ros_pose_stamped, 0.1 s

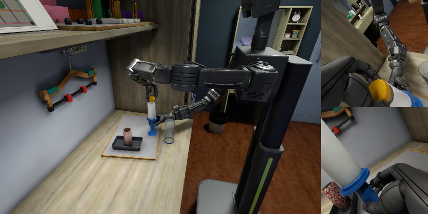R 541 95 76, 40 88 -26, 91 -42 0, 18, tips 13 22 105, 21 52 106, 6 52 105, -9 36 47, -18 35 43. L 540 101 247, 0 0 -100, 41 91 0, 37, tips 13 -10 105, 20 -59 106, 6 -60 105, -8 -36 47, -18 -35 43. Base. Camera 292 941 634, 21 -87 -45, -97 -23 1
right_pose: {position: {x: 0.5414, y: 0.0947, z: 0.0758}, orientation: {x: -0.670, y: -0.427, z: -0.511, w: 0.328}}
right_gripper: {position: 0.0180}
right_thumb: {thumb_x: 0.0131, thumb_y: 0.0216, thumb_z: 0.1047}
right_index: {index_x: 0.0214, index_y: 0.0519, index_z: 0.1056}
right_middle: {middle_x: 0.0060, middle_y: 0.0525, middle_z: 0.1051}
right_ring: {ring_x: -0.0088, ring_y: 0.0359, ring_z: 0.0469}
right_little: {little_x: -0.0184, little_y: 0.0349, little_z: 0.0425}
left_pose: {position: {x: 0.5402, y: 0.1008, z: 0.2473}, orientation: {x: 0.209, y: 0.978, z: 0.000, w: 0.002}}
left_gripper: {position: 0.0375}
left_thumb: {thumb_x: 0.0132, thumb_y: -0.0098, thumb_z: 0.1047}
left_index: {index_x: 0.0205, index_y: -0.0592, index_z: 0.1058}
left_middle: {middle_x: 0.0060, middle_y: -0.0605, middle_z: 0.1054}
left_ring: {ring_x: -0.0084, ring_y: -0.0359, ring_z: 0.0472}
left_little: {little_x: -0.0182, little_y: -0.0351, little_z: 0.0429}
base: {forward: 0.0000, left: 0.0000, turn_left: 0.000}

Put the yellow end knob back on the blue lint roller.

right_pose: {position: {x: 0.5411, y: 0.0945, z: 0.0744}, orientation: {x: -0.669, y: -0.428, z: -0.512, w: 0.326}}
right_gripper: {position: 0.0031}
right_thumb: {thumb_x: 0.0100, thumb_y: 0.0494, thumb_z: 0.0937}
right_index: {index_x: 0.0180, index_y: 0.0367, index_z: 0.0996}
right_middle: {middle_x: 0.0051, middle_y: 0.0395, middle_z: 0.0992}
right_ring: {ring_x: -0.0090, ring_y: 0.0361, ring_z: 0.0468}
right_little: {little_x: -0.0181, little_y: 0.0349, little_z: 0.0425}
left_pose: {position: {x: 0.5408, y: 0.1011, z: 0.2464}, orientation: {x: -0.007, y: 1.000, z: 0.004, w: -0.001}}
left_gripper: {position: 0.0415}
left_thumb: {thumb_x: 0.0132, thumb_y: -0.0068, thumb_z: 0.1047}
left_index: {index_x: 0.0204, index_y: -0.0605, index_z: 0.1058}
left_middle: {middle_x: 0.0060, middle_y: -0.0617, middle_z: 0.1054}
left_ring: {ring_x: -0.0086, ring_y: -0.0353, ring_z: 0.0469}
left_little: {little_x: -0.0177, little_y: -0.0344, little_z: 0.0435}
